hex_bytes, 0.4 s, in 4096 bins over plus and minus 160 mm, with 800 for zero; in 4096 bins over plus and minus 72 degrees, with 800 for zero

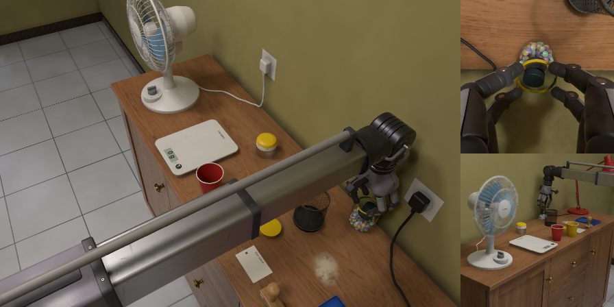R 347 774 570, 10 99 6, -53 0 85, 29, tips 19 -24 146, 18 21 145, -18 26 146, -18 -29 146. Camera 868, 0 73 69, 100 0 0

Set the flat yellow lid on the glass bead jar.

88F7FE7EF800800800E44800800800800800800800800800800800800
